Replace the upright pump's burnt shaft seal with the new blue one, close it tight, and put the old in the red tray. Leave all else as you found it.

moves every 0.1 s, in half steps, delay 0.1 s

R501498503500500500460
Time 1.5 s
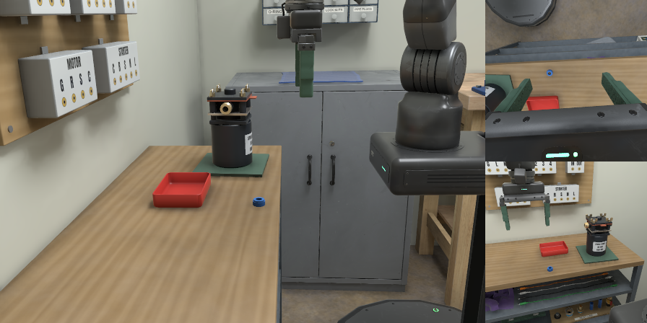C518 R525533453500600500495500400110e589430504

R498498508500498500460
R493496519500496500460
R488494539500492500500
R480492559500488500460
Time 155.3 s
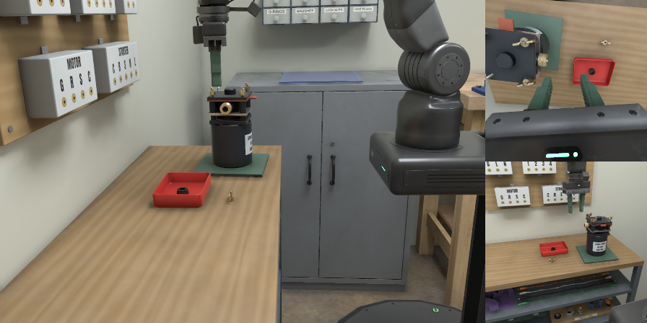C518 R487540503500600500503500400044e566435513

R519560411500512500500
R517572424500512500500
R515582436497512501500
R513594451497512501500
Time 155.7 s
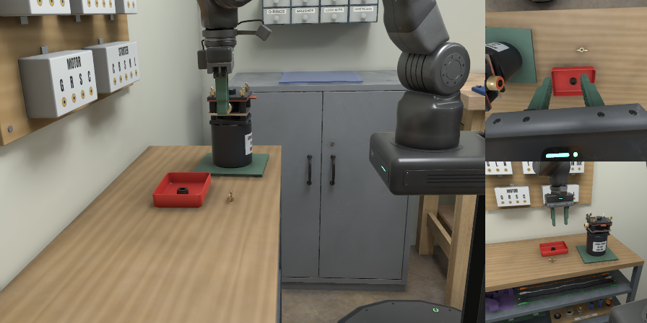C518 R490555486500600500494500400044e561439503

R509598462499512502500
R507592477500510500500
R506580487498508499500
R504560495497506501500
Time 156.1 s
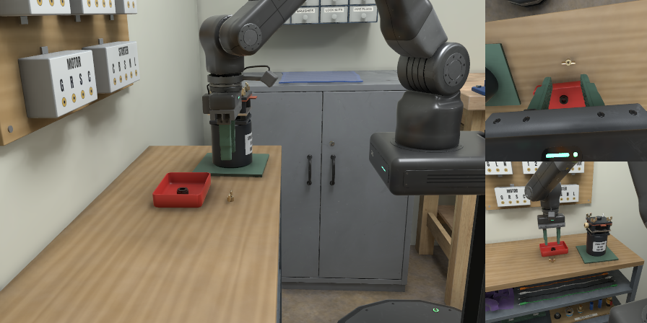C518 R491573480501600501487501401044e551448495

R503538499
R502516501
R502504501500500500500
hold
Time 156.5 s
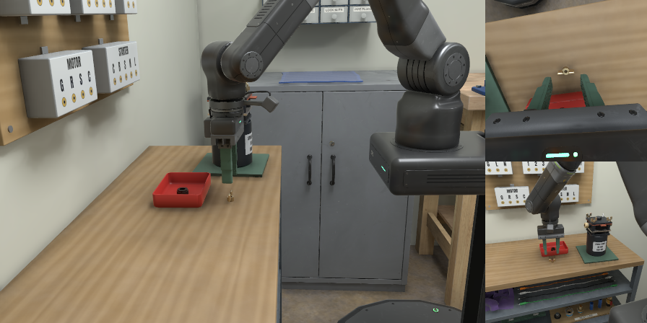C518 R492581479500600500484500401044e549450493

hold
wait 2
R503498504
hold
hold
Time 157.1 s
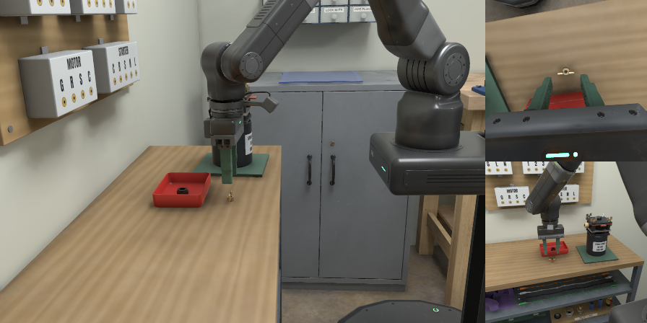C518 R492581479500600500484500401044e549450493

hold
R502508501
R502522501500502500500
R502534501
R501540503
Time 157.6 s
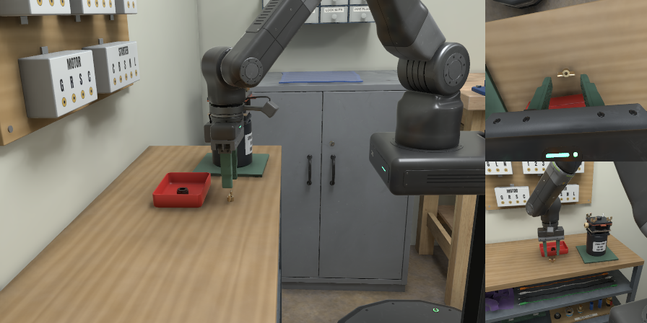C518 R492585479500600500484500401044e546453492

R501536503
R504528502
R502514501
R502504501
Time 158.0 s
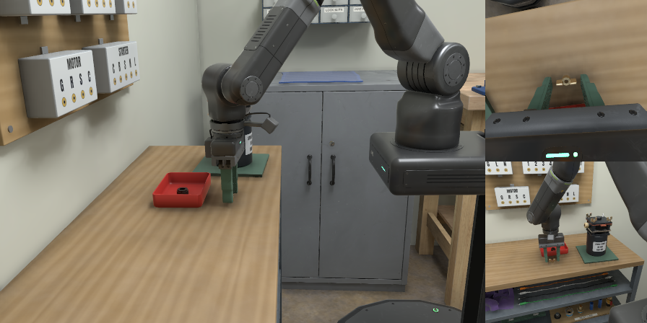C518 R492592479500600500484500401044e543456490

hold
R502498501500500500460
R502498501500500500460
R502498501500500500460
hold
R501498503499500502467
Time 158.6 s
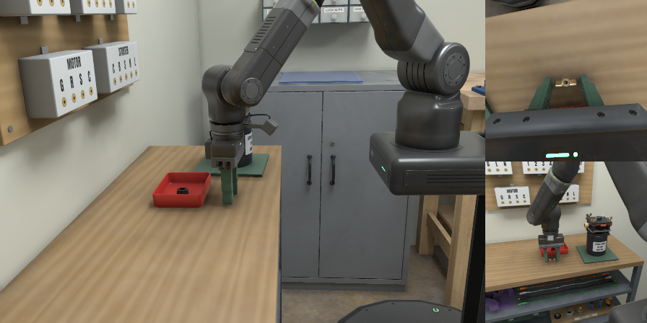C518 R492592479501600500484500401031e543457490

hold
hold
hold
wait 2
R502490501
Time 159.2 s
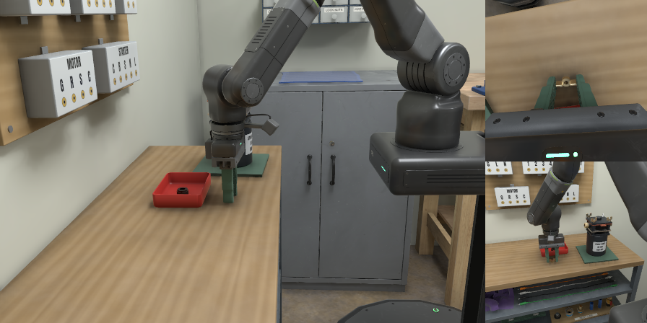C518 R491591479500600500484500401031e543456490

R502478501
R504470502500494500500
R503462504500490500500
R501446507500484500500
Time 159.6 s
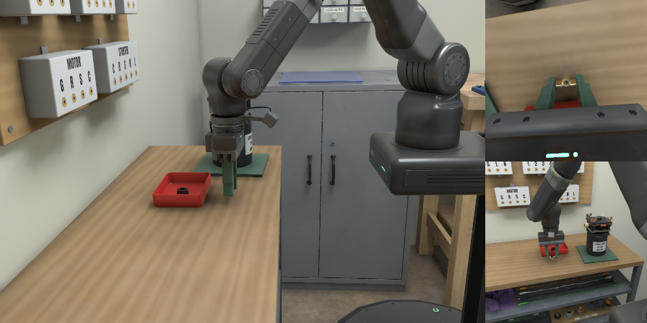C518 R492586479500600500487500401031e546453492

R499428511500478500500
R500412518500474500500
R498402526501470498500
R498398537501468498500
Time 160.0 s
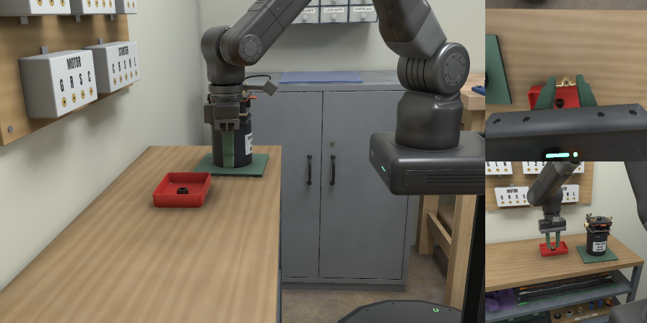C518 R491568483500600500506500400031e555444499

R497400547500466500500
R496406558500466500500
R495414569500466500500
R495426580500466500500
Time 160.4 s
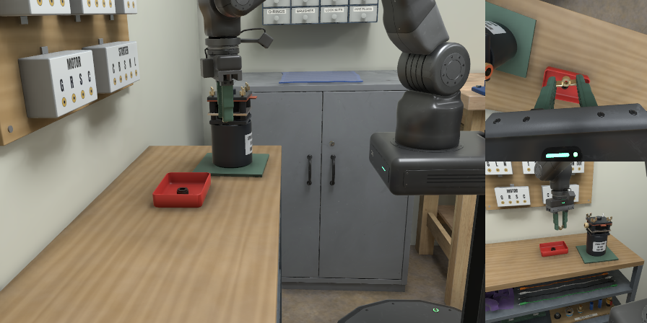C518 R490548495500600499532499405031e565436509

R493434588502468501500
R491442596502468501500
R491452600500466500500
R492462603501466498500
